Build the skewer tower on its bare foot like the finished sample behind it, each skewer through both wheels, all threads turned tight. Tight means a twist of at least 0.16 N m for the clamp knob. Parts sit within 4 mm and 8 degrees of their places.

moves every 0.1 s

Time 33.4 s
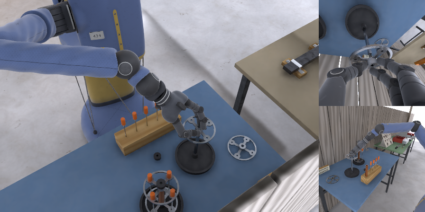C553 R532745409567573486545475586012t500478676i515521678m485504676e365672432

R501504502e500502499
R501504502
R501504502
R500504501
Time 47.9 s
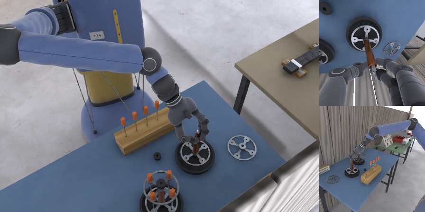C553 R532760408549584475574476563009t500480676i515518678m485506677e383667435

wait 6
R501500501t500503499i500495498
Rt500499500i500499500m500499500
Rt500498500i500502500m500502500
Rt500497500i500503500m500503500
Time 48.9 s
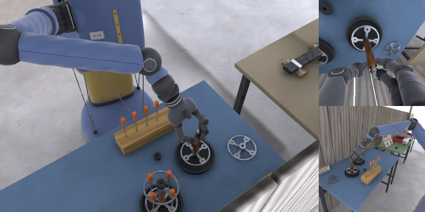C553 R532761408549584475574476563012t500479676i515519678m485506677e383667435

Rt500496500i500504500m500505500
Rt500495500i500505500m500511501
Rt500497500i500503500m500514501
Rt500500501m500512501
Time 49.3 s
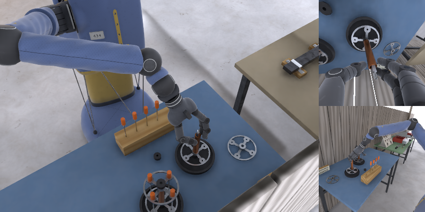C553 R532761408549584475574476563024t500474676i515524678m485518677e383667435

hold
hold
R499493503t500495500i500505500m500507500
R497482505
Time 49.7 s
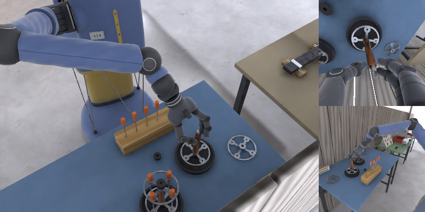C553 R532759409549584475574476563030t500473677i515526678m485525678e382667435

R498473504500501500500
R502470500499502500500e502487509
R513472492499504501500e515487511
R524476482498507501500e531491510
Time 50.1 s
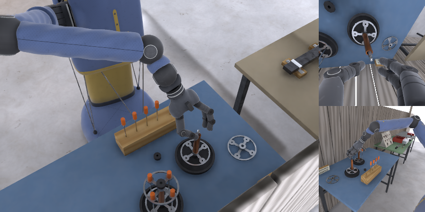C553 R535747406547584473576476560036t500470677i515529678m485529678e384661439

R533483479498510501500e542495510
R536490484497511501500e547497511
R536500496497511500500e548500511
R534510511496511500500
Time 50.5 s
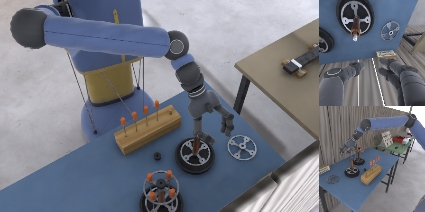C553 R547745400542583465584478550036t500470677i515529678m485529678e402659444

R533519523496511500500
R533524531496511500500
R532528532496511500500e552510517
R531531530496511500500e554512519
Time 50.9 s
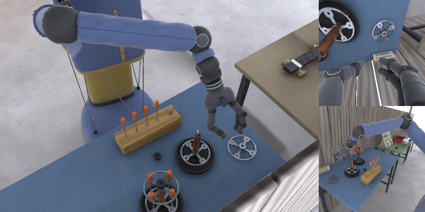C553 R563756412535581453592481535036t500470677i515529678m485529678e423661450

R530533526496511499500e553517518
R529537520496511499500e552522517
R527541515496511499500e552527516
R526543511496511499500e551531516
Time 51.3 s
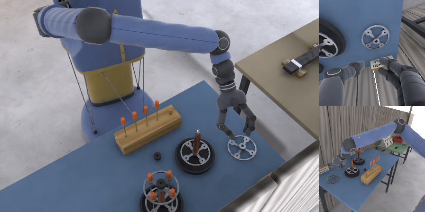C553 R575773419527578444596481520036t500470677i515529678m485529678e446669457

R522542507496509499500e545533514
R517539504496507499500e536532511
R511532501497505499500e525527506
R506524498e515521501
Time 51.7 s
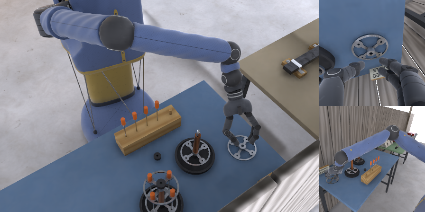C553 R582789420522576439597481512036t500470677i515529678m485529678e461681462

R501515497e507513498
hold
R499499501
hold
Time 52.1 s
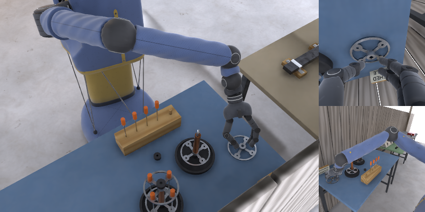C553 R582792419522575438597481512036t500470677i515529678m485529678e463684462

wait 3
R499498501
hold
hold
R499498500
hold
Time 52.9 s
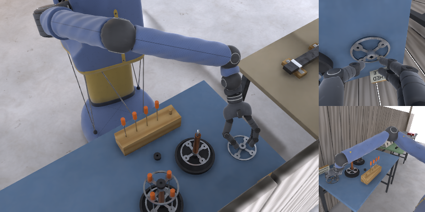C553 R582792419522576438597481512036t500470677i515529678m485529678e462684462

R499499501
R500504501e501510495
R500508501e503517492
R500511501e502520490
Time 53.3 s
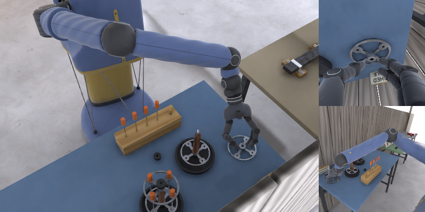C553 R582794419522576439597481512036t500470677i515529678m485529678e462687460

R500511501e501518491
R499510501
R499508501
R500506501t500504500i500495500m500496500
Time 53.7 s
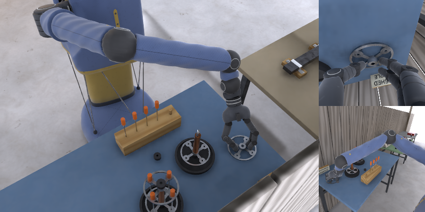C553 R581797419522575438597481512034t500472676i515529678m485529678e463691458

hold
Rt500503501i500494500m500496500
R502505502501500499500t500504500i500494499m500496500
Rm500496500
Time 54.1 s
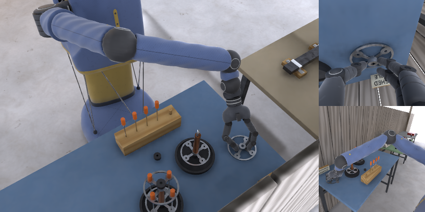C553 R582798419522575438598481511027t500475676i515525678m485524678e463691458

Rt500504500i500494499m500496500
Rt500504500m500496500
Ri500495500m500496500
Rt500499500m500496500
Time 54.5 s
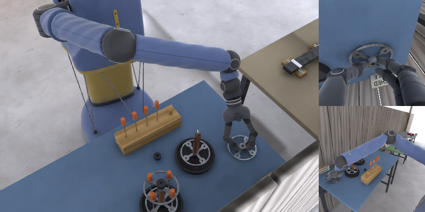C553 R582798419523575438597480511021t500478676i515524678m485519678e463691458

Ri500499500m500496500
Rm500496500
Rm500496500
Rm500496500
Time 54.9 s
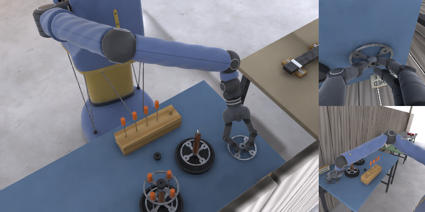C553 R582798419523575438597480511019t500478676i515524678m485514678e463691457

Rt500498501i500500501m500496500
Rm500496500
Rm500495500
Rm500495500
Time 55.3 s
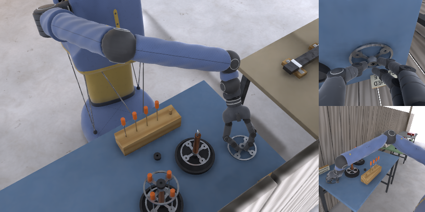C553 R582798419523575438597480511017t500478676i515524678m485510678e463691457

Rt500500501i500499500m500500499
Rt500503499i500496499m500499499
Rt500506498i500494498m500498498
R500503502
R500495502i500493499m500497499
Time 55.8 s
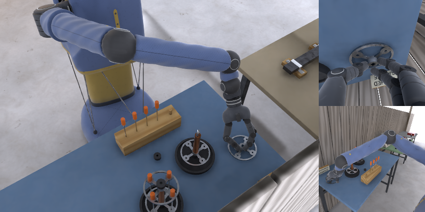C553 R582798419523575438597480511013t500480675i515524677m485507676e462691457

R499486502
R499479501t500503499i500494499
R499478501t500501500i500496499m500502501
R499486501
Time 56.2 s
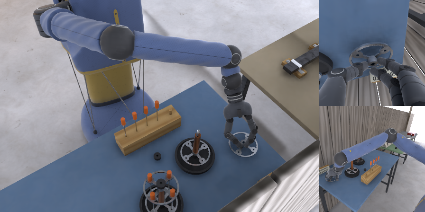C553 R582791419523576439597480512013t500479676i515523678m485506676e461688458

R499494501t500502500i500495499
Rt500503499i500495498m500499500
Rt500504498i500494498
R499497501t500506498i500494498m500498499
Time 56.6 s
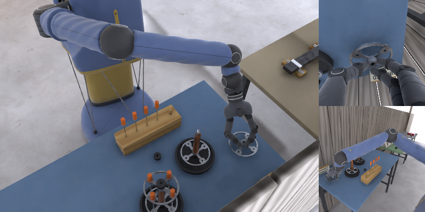C553 R582790419522576439597480511013t500479676i515523678m485506677e461687458

R494489500500496500500
R488479498501491500500i500493498m500498499e473483486
R480468495501487500500e458475480
R476461495501483500500i500492498e447472476
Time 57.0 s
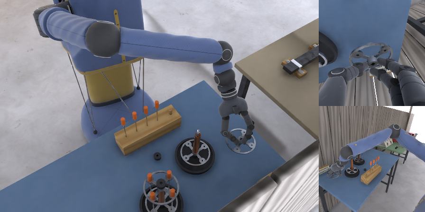C553 R578783418529576442596481522011t500480676i515523678m485505676e451680454

R474457495502481500500e441474474
R474456495502481501500e439478476
R475456494502481501500e439481479
R475457494502480500500e440484481
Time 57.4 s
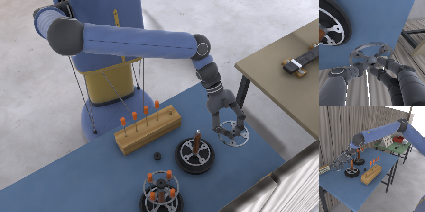C553 R566763416544577455584481550011t500480676i515523678m485504676e426669445

R475455494502480500500e441487483
R475456495502480501500e445491486
R476456495502480501500e449493489
R477457494502481500500e453494492
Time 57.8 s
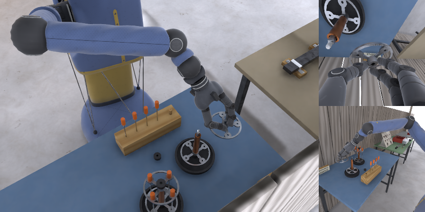C553 R555745414555578471567480572011t500480676i515523678m485504676e402663441

R475460494502481500500e456496493
R473465494502480500500e457500492
R469480493501480499500e455509488
R466497492501481498500e454517485
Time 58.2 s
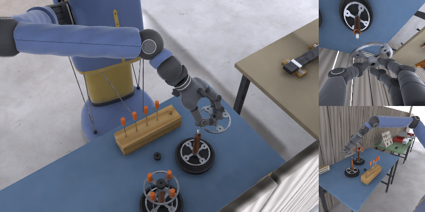C553 R545734412560578486547479586011t500480676i515523678m485504676e383662438

R467511492500483497500e456523483
R471518493500486497500e462524484
R482521497500491498500e477521488
R493519500e491516491
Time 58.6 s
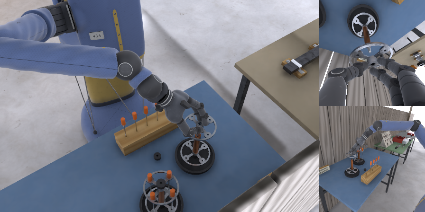C553 R532741409565576499528478593011t500480676i515523678m485504676e367670433

R500511502e498509495
Re499504498
hold
hold
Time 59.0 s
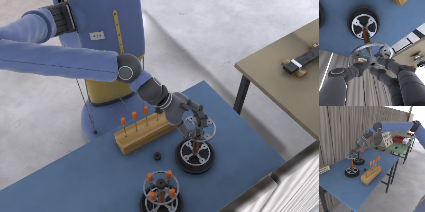C553 R532743409565576499528478593011t500480676i515523678m485504676e367672432

hold
hold
R502499502
R503499502
hold
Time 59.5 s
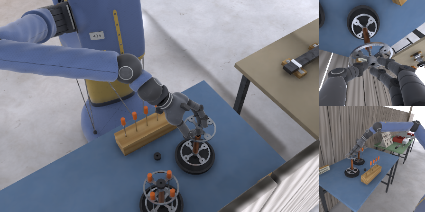C553 R533743409565576499528478593011t500480676i515523678m485504676e367672432

hold
hold
R500499501
R500501501501500500500
R500502500
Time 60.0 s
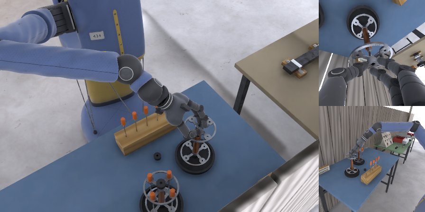C553 R533744409565576499528477593011t500480676i515523678m485504676e367672432

R500502500501499500500
R500502500501499501500
R500503501
R501504502
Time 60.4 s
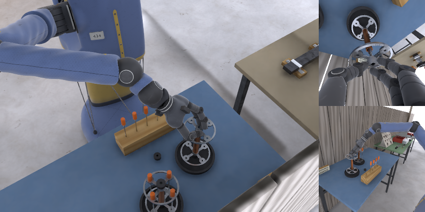C553 R533746408564577501527476593011t500480676i515523678m485504676e368673431

R501504502
R500504501
R500504501
R501504502
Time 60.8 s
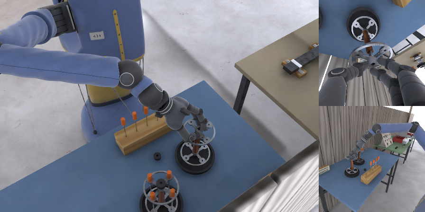C553 R533748408564576501527476593011t500480676i515523678m485504676e368674430

R501504502
R501504502
R500504501
R500504501
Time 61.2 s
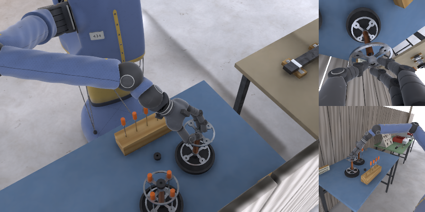C553 R533750408564576501527476593011t500480676i515523678m485504676e368676430

R501504501e500502498
R501504502
R501504502
R500505502
